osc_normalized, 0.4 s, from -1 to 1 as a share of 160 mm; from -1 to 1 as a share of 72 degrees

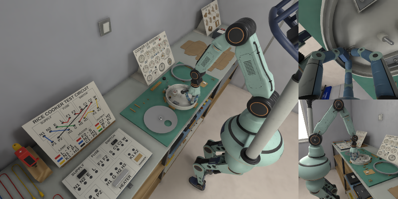R 343 -45 42, -6 -1 -100, 48 -88 -2, 23, tips 0 -21 146, 14 8 144, -19 12 146. Base. Camera 98 824 967, 39 -55 -74, -79 -62 4

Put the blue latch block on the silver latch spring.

[0.004, 0.001, 0.025, 0.000, 0.000, 0.000, 0.88, 0.000, 0.000, 0.000, 0.000, 0.000, 0.000, 0.000, 0.000, 0.000, 0.000, 0.000, 0.000]
